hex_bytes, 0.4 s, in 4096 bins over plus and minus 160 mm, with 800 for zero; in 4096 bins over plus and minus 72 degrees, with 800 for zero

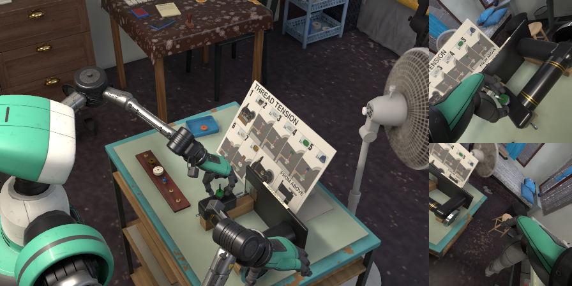R 122 872 613, 0 100 0, 87 0 50, 96, tips 15 -12 123, 21 106 124, 4 106 125, -13 107 122, -28 104 102. L 19 1084 1057, 1 100 -1, -98 0 -18, 30, tips 15 -24 124, 24 -69 125, 7 -69 125, -10 -40 63, -21 -38 58. Base. Camera 1222, 0 65 76, 100 0 0

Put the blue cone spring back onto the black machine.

8008008008008008000008008008008008008008008008008008008008008008007FB80962E800800800B0F8008008008008008007FF7FE80C800801812800800800800800800
